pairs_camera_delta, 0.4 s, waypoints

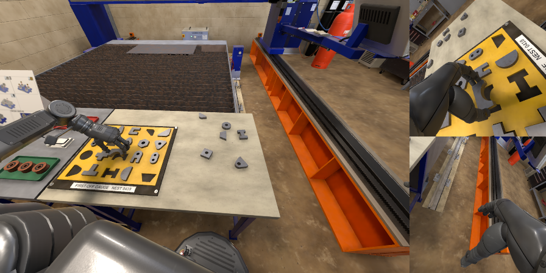R 491 158 296, 1 69 73, 34 -69 64, 96, tips 15 -12 123, 21 106 124, 4 106 125, -13 107 122, -28 104 102. L -386 62 600, 2 68 73, -100 3 0, 57, tips 14 -9 124, 23 -81 125, 6 -81 125, -10 -43 56, -22 -41 51. Base. Head 20 45. Camera 1392, -1 -68 -73

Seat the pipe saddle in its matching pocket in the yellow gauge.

R: position x=+1 y=+0 z=+0 | L: position x=-6 y=+12 z=+10 rotation rx=-0.3 ry=+3.2 rz=+4.4 grip=-14 thumb thumb_x=+1 thumb_y=-17 thumb_z=-2 index index_x=-1 index_y=+9 index_z=-1 middle middle_x=+0 middle_y=+7 middle_z=-1 ring ring_x=+0 ring_y=+0 ring_z=+0 little little_x=+0 little_y=+0 little_z=+0 | base forward=+0 left=+0 turn_left=+0.0 | head pan=-0.4 tilt=-0.1
